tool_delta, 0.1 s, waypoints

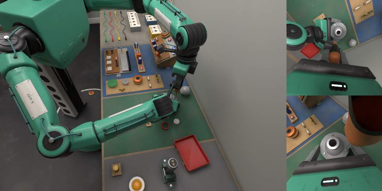R 123 644 479, 24 71 66, 94 0 -34, 98. L 149 482 450, 0 100 0, 47 0 88, 29. Base. Camera 1497, 0 78 62, 100 0 0

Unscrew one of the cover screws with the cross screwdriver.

R500500500500500500490 L500500506499500499471 B500500500
